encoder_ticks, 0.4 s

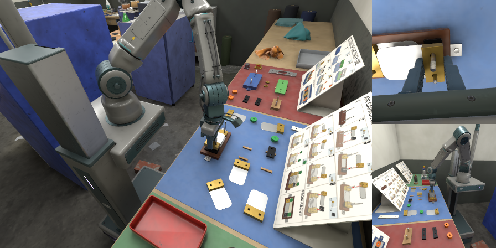R joints 38 46 -54 131 66 39 -49, 104 -373 56, 0 -1 -100, -100 6 0, 28. Torso joints 563. Base. Camera -372 -514 588, 67 35 -66, 42 -90 -5
2480,2566,1435,3535,2802,2488,1496,28,563,0,0,2048

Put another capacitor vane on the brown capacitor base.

2493,2578,1454,3536,2826,2478,1476,15,563,0,0,2048
